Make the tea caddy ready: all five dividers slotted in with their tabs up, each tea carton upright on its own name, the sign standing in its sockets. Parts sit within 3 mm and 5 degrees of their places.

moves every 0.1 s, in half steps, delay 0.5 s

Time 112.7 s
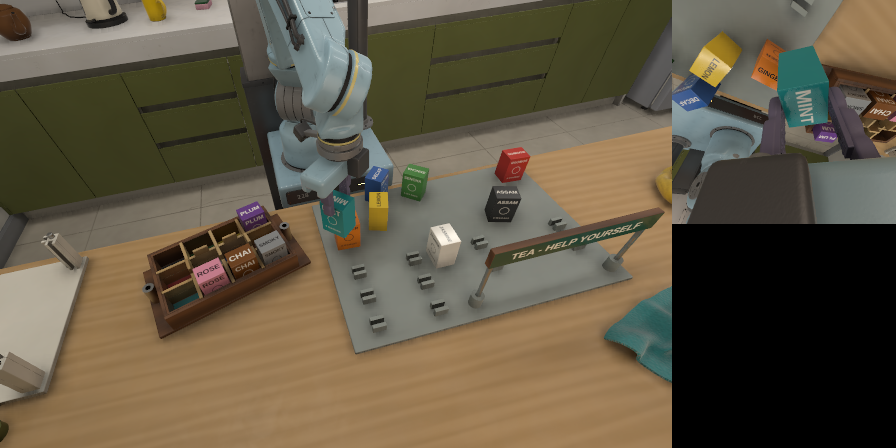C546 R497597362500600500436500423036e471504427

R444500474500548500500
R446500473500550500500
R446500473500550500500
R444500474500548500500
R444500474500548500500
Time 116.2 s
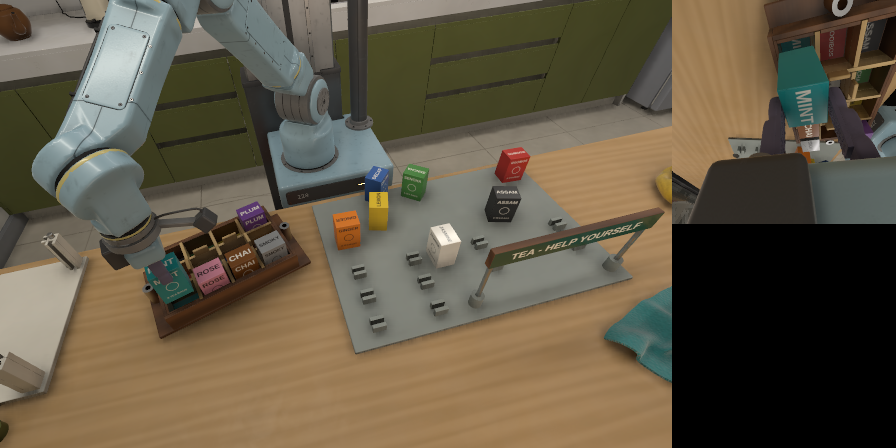C546 R430604331499600501449499586036e451521402

R500538500
R500532500
R500522500
R500514500
R498506501
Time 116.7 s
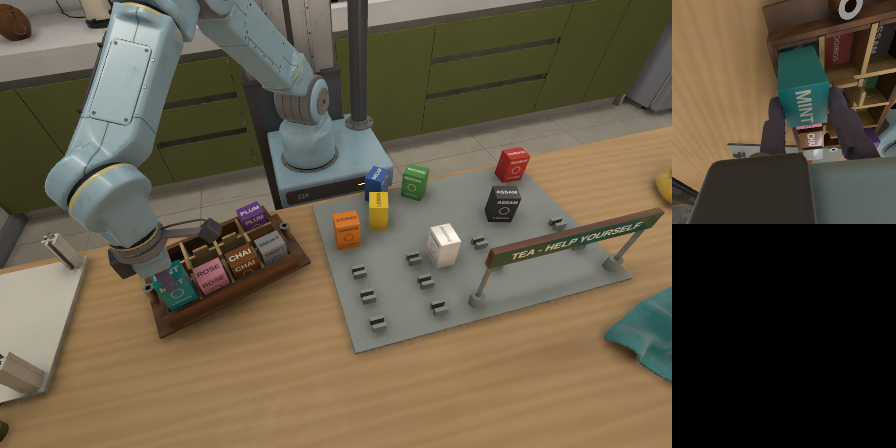C546 R431612330500600501450499587036e451523400

hold
hold
hold
hold
hold
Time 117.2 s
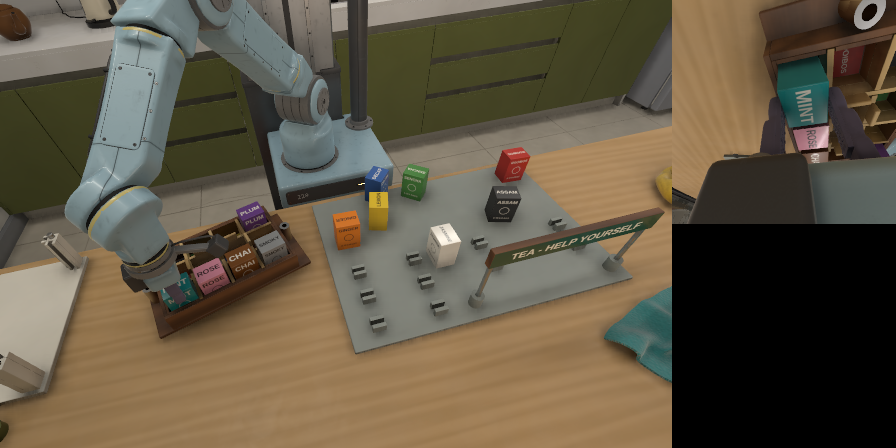C546 R431618331500600501450499587036e450525398

hold
hold
R498500501500502500510
R498500501500502500508
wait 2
R502494499
R503484498
R507470500
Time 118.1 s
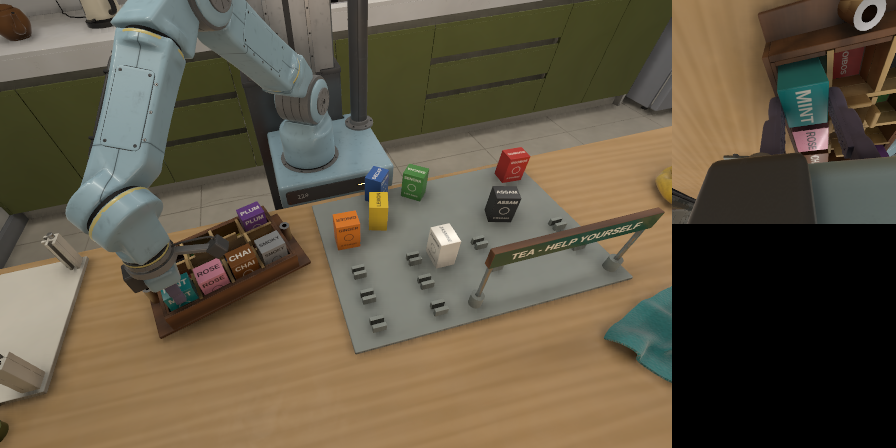C546 R430618331499600501451499587043e450525398

R515458507500498500500
R535456517500490500503
R559464531502478499500
R578472540502468499504
R587480545500460500500
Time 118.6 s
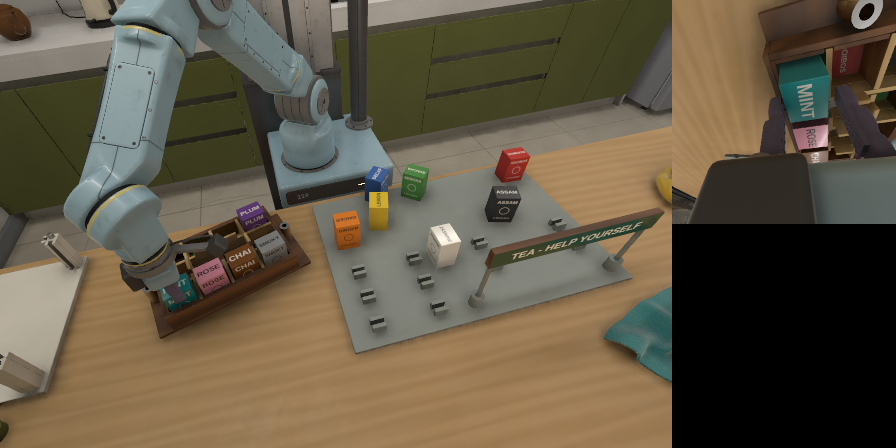C546 R431615330499600501451499587044e451524399

R591488548500454500500e527466544
R591494548502454499500
R590498549502454499505
R592498549500454500500
R592500549500454500500
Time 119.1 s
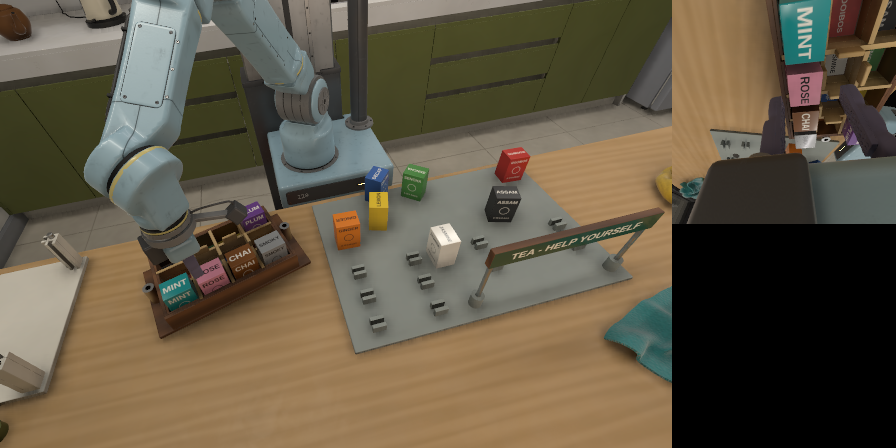C546 R445606338500600501436499576049e459514409

R592500549502452499500
R591502548502452499500
R592504549502454499500
R590506549500456500500
R587510545500456500500
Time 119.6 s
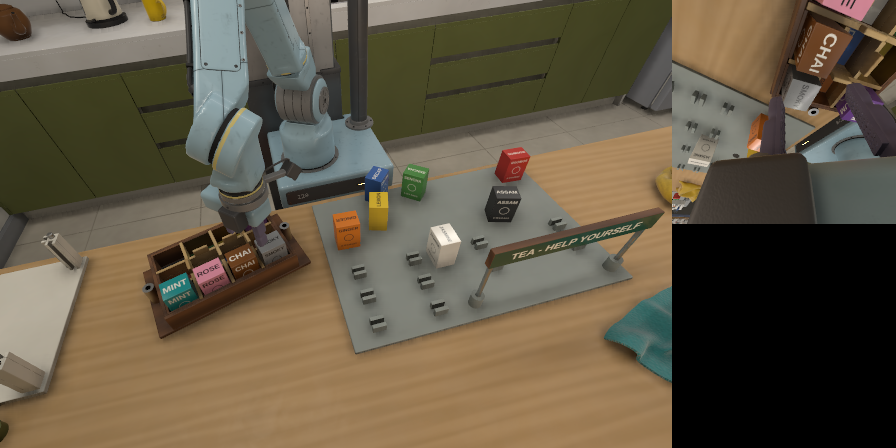C546 R469605351499600501409499542054e466508419

R579514541500462500500
R566520534502476499500
R546522526500488497500
R525524514
R509518506500498500500
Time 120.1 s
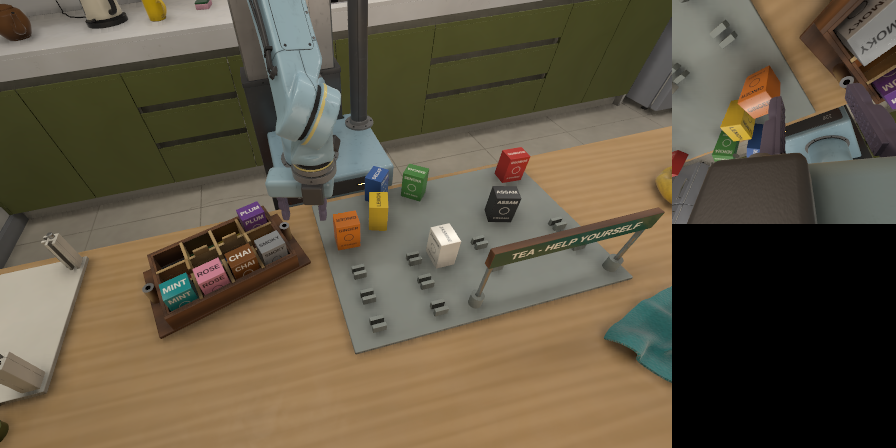C546 R494606364499600501400499500054e474505425

hold
hold
hold
hold
R500506500
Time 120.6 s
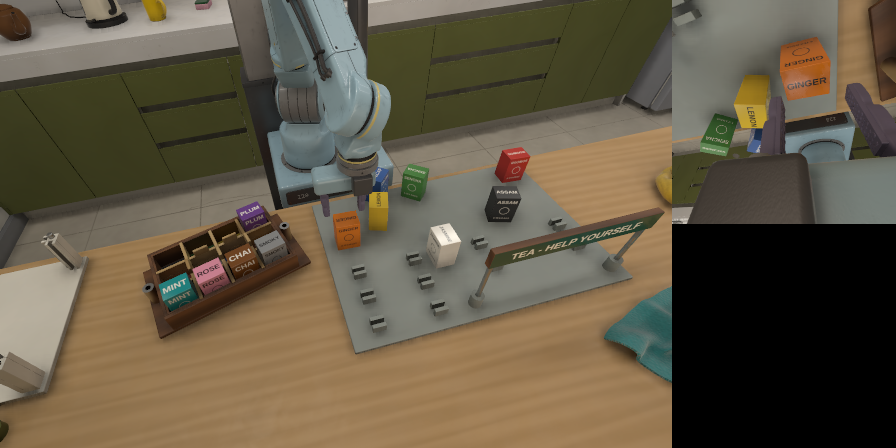C546 R507612371500600501401500483054e478505423

R500514497500502500500e495504486
R500524497e495508479
R499530498
R497526500
R497518500
R497508500
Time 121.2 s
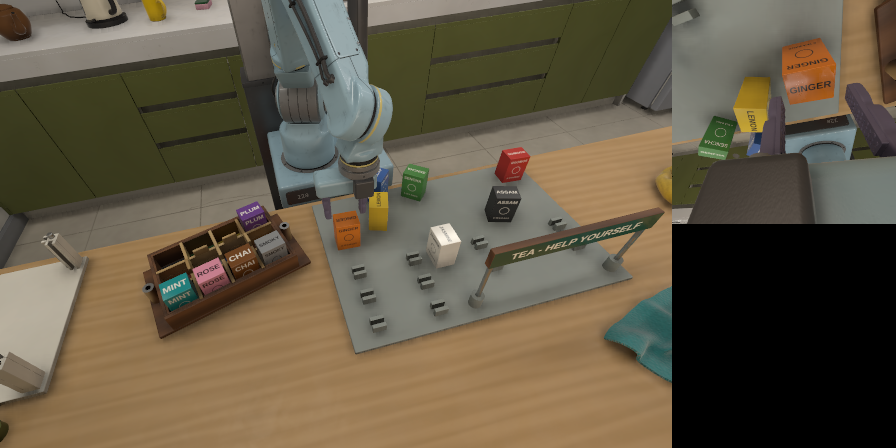C546 R507613371499600501401500483054e477506421

hold
hold
R500500500499500498490
hold
hold
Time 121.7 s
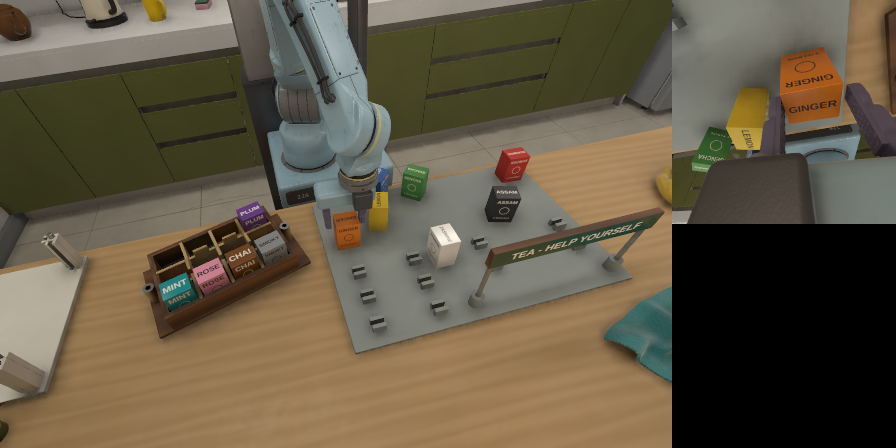C546 R507619370499600501401500484054e477508417

hold
R500494500
R500484500500500500497
R497466500
R494446499500502500500
R484434499500510500500
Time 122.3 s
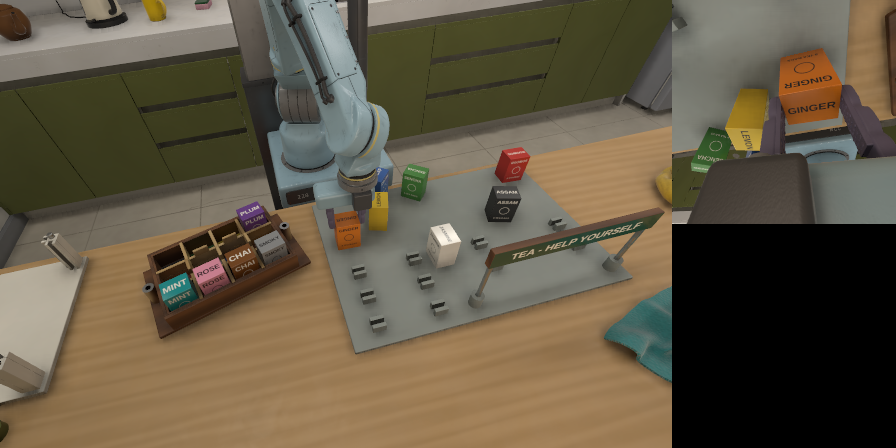C546 R507619370500600501401500484046e477508417

R472432498498526501500
R465444496501540502500
R468462496500546500500
R469476495500550500500
R469480498500550500500
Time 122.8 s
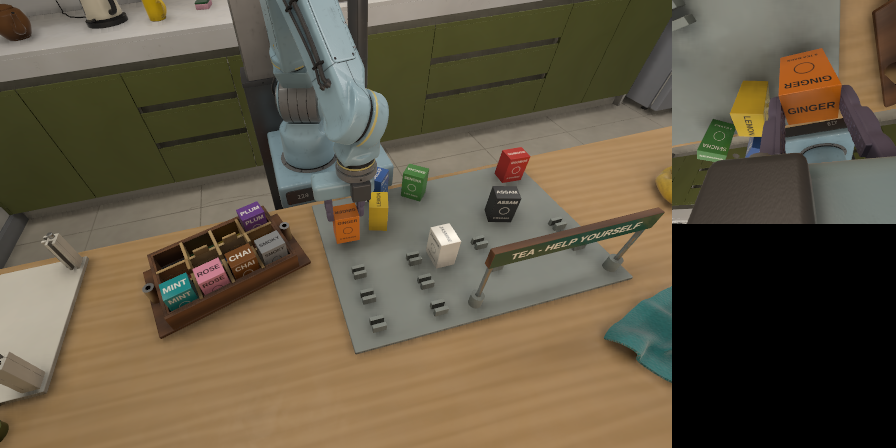C546 R506610370500600501401500485046e476504425

R470486497500550500500
R470488497500550500500
R470490497500550500500
R469492495500552500500
R470494497500550500500
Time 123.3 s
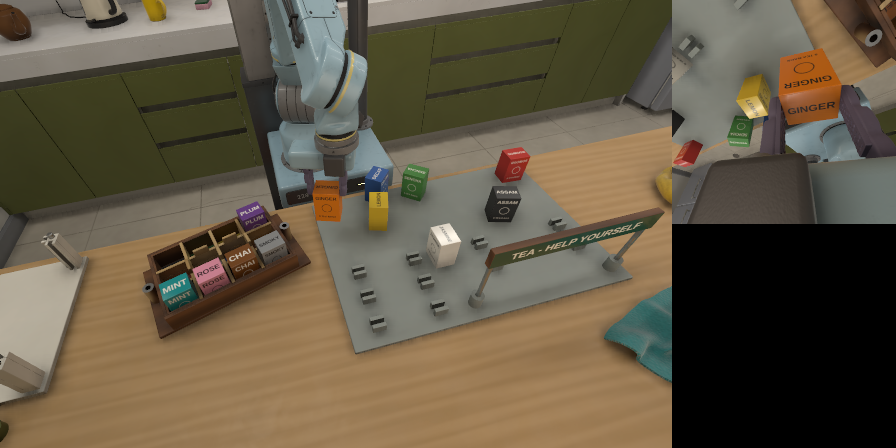C546 R497598369500600500403500524046e476501434

R470496497500550500500
R469496498500550500500
R469498495500550500500
R469498495500550500500
R470500497501552502500
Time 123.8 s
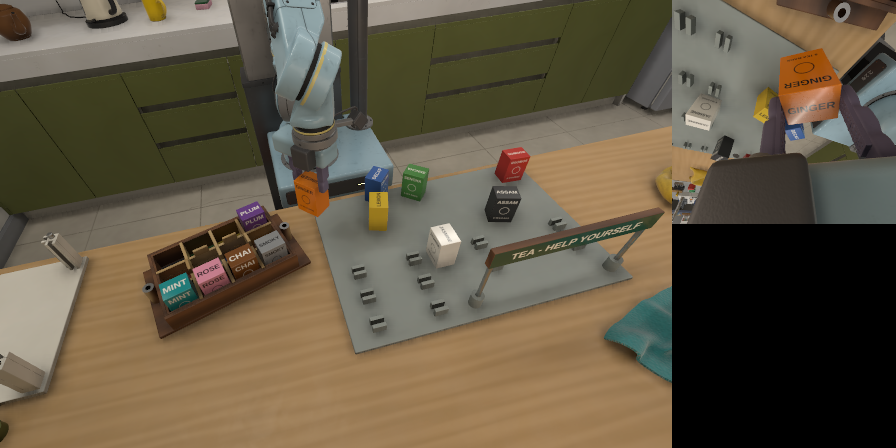C546 R489595368500600500425500567046e475501436

R469500498501550502500
R469500498500550500500
R470500497498550501500
R470502497498552501500
R470502497500550500500
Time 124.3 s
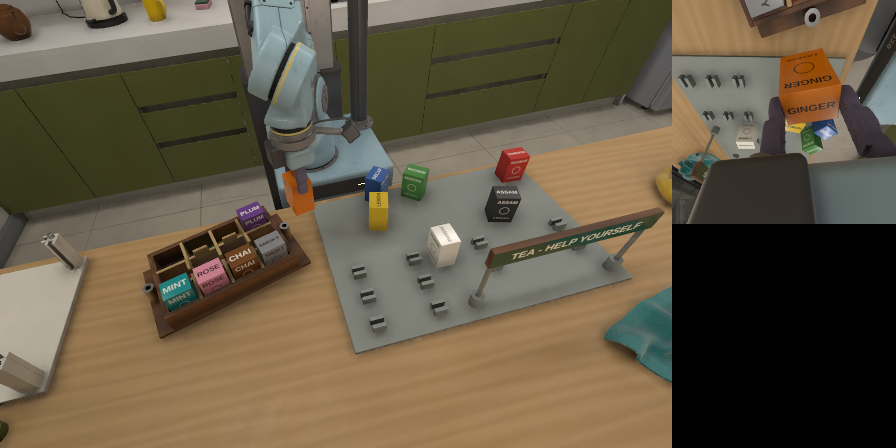C546 R481595367500600501464500593046e474500437

R469502498500550500500
R468504496500550500500
R470504497500550500500
R470504497500552500500
R470506497500552500500
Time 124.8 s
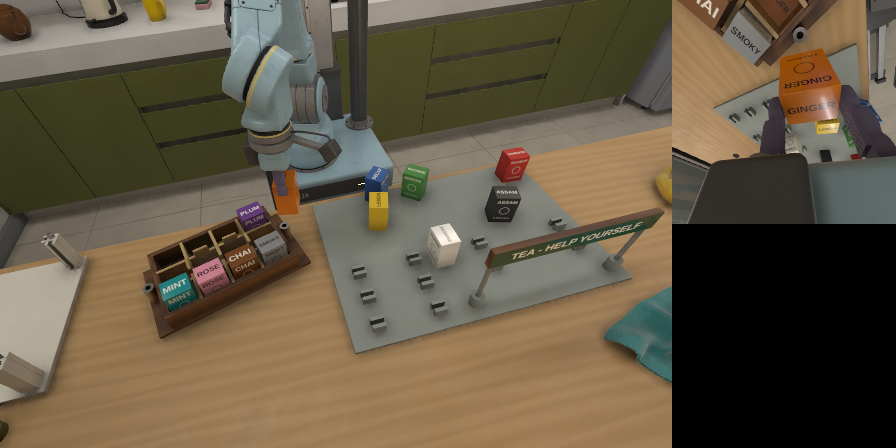C546 R472595367499600500512500599046e474501436

R469508495500550500500
R469508495500550500500e489504491
R466514497498546501500e486504488
R463526497498538501500
R470532497500526500500
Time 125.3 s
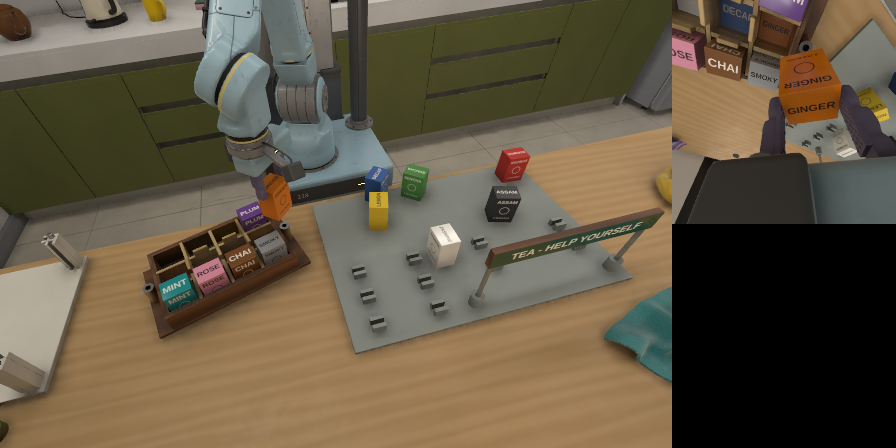C546 R464596366499600501557499582046e472501434

R483530497500512500500
R493520500
R498508501
hold
hold
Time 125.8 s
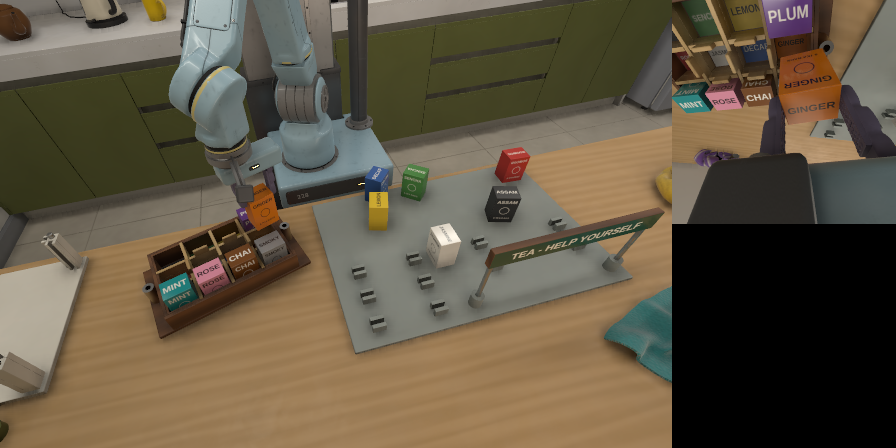C546 R455601365499600501585500553046e469503429

R500504500
R498510501500502497500
R498522501
R500532500500500500500
R500538500
R500540500
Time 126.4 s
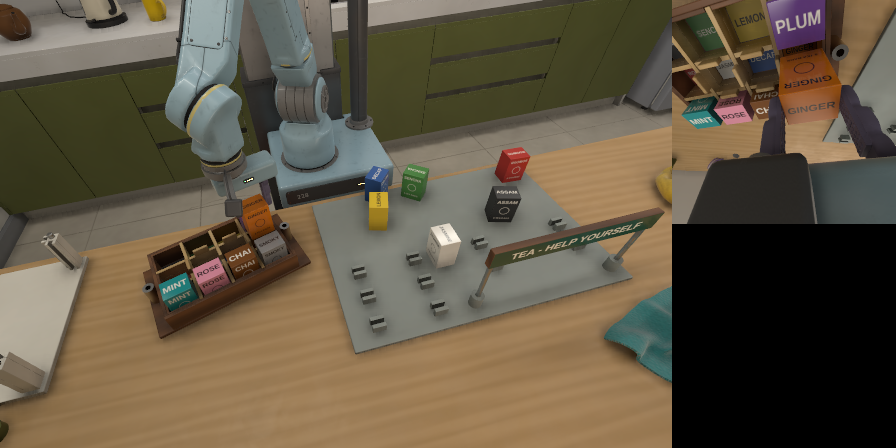C546 R454604365499600501586500550046e469503428

R500538500
R500532500
R500522500
R500514500
hold
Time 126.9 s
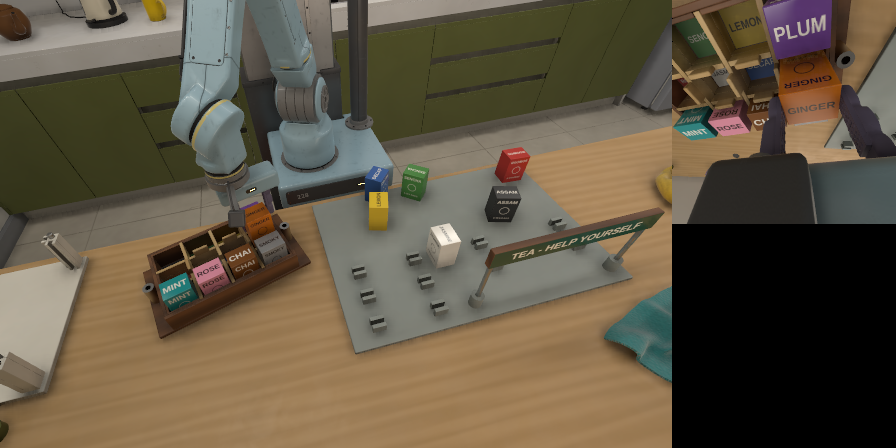C546 R454612365500600501587500550046e468506422

R500502500
hold
hold
R500500500500500500508
hold
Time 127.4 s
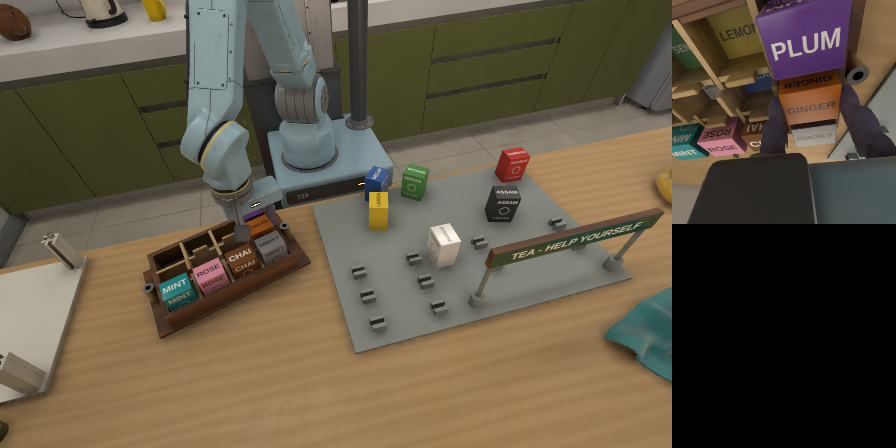C546 R454618365500600501587500550046e467507419

hold
hold
R500494500
R497482500
R505468496
R521456495500498500500
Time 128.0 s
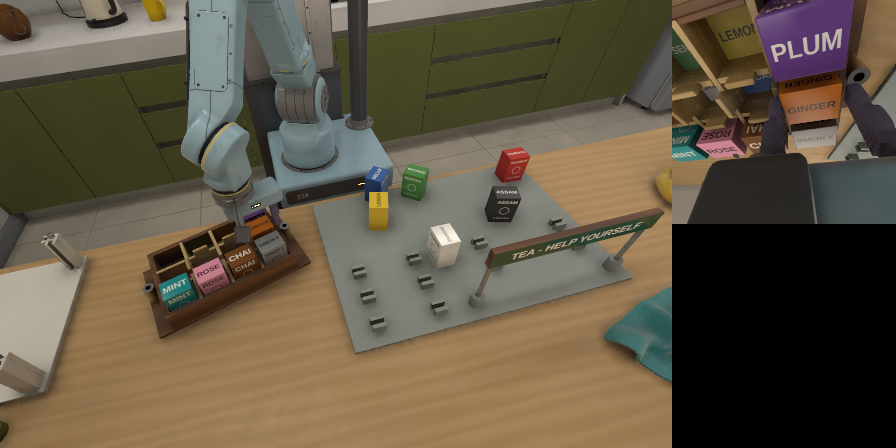C546 R454619365500600501587500550054e467507419

R546454492500490500500
R573464489500476500500
R595476485500464500500
R607484484500456500500
R609490483500454500500e521502492
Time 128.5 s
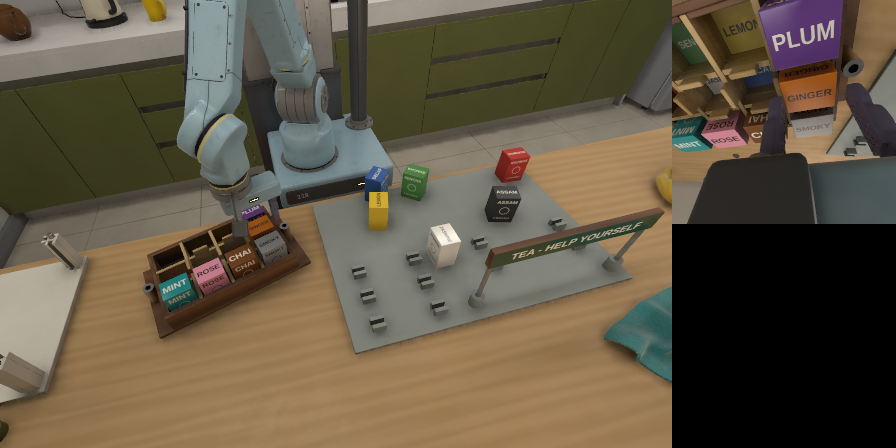C546 R455612364500600501586500550054e469505423

R609494483500454500500
R609496483500452500500
R610500485500452500500
R609500483502454499500
R609500483500454497500
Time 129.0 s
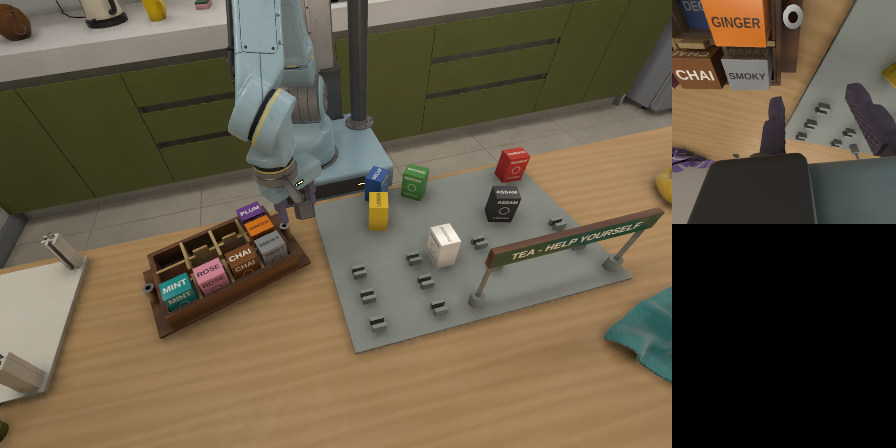C546 R480606360500600501566500575054e476504425

R607502484499454498500
R607504484500452500500
R609506483500452500500e534530458
R607508484500454500500
R598512486502462499500
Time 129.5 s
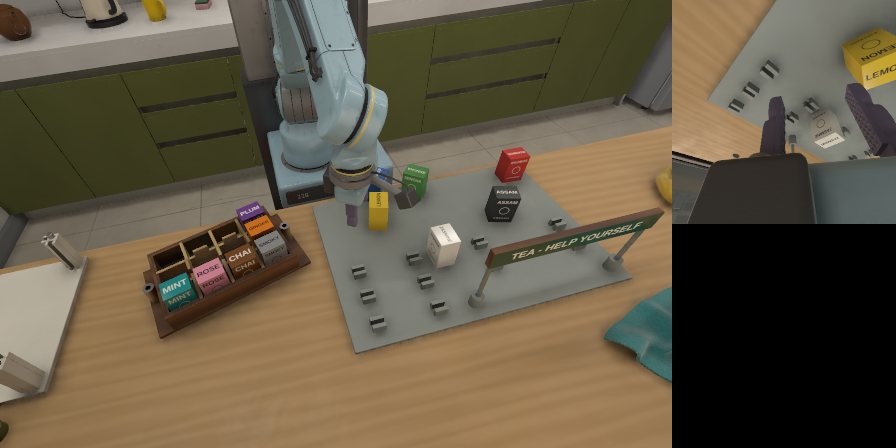C546 R510605356500600501527499596054e484508418

R587520487500472497500
R559524489499484498500
R531524495
R510518497
R503510498
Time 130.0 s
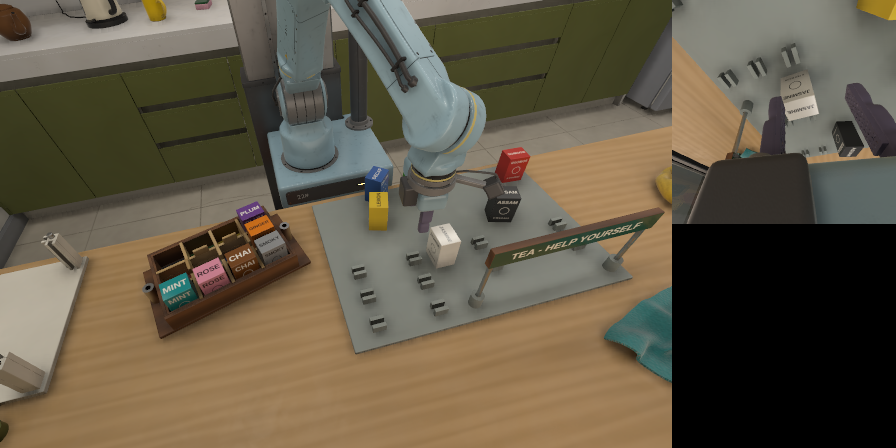C546 R541608351500600502482498598054e494516407

hold
hold
hold
R498506501
R498514501
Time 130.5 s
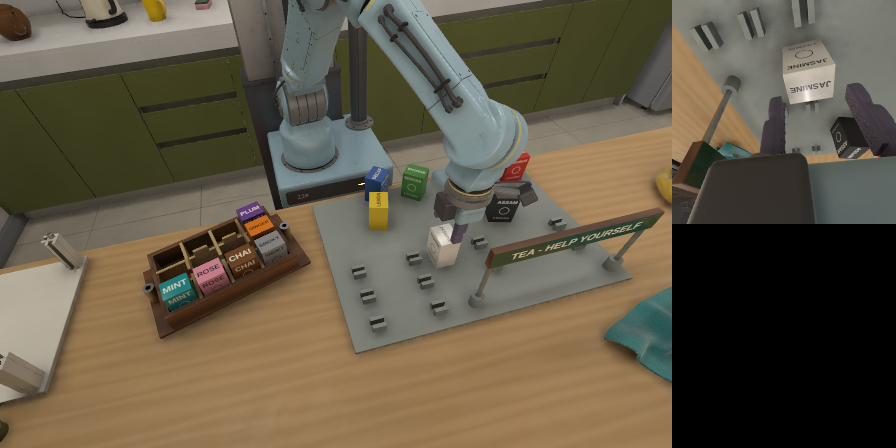C546 R547612350500600501478499598054e500520402

R500524500
R500528500
R500526503
R498518504
R500508503
hold
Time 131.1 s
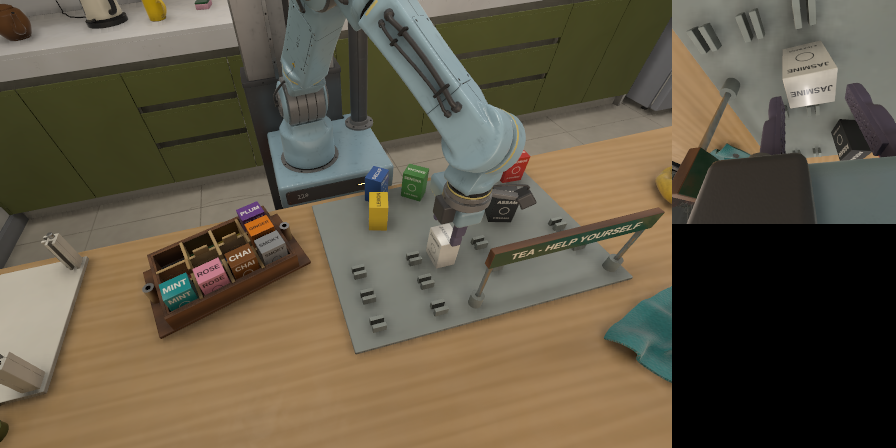C546 R547616350500600501478499598054e500521401

hold
R500500500500500500490
hold
hold
hold
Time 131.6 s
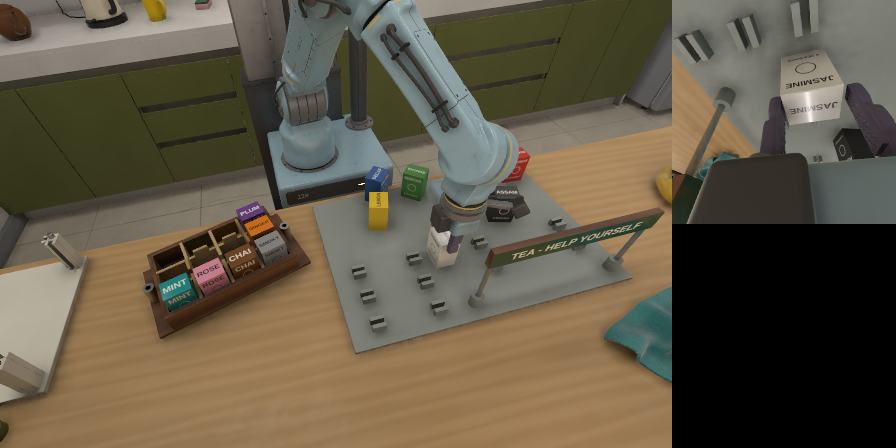C546 R546619351500600501478499598054e501522400

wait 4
R500494500500500500497
R500484500
R494464499
R486446501
R467434502500492500500
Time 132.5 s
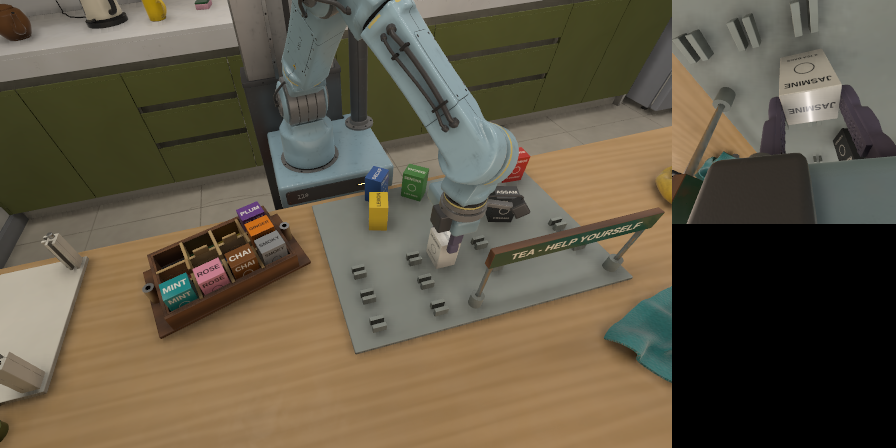C546 R546619351500600501478499598046e501522400

R441434503500482500500e449466532
R421444503500470500500
R411458503500458500500
R410474506501450502500
R407484505501448502500
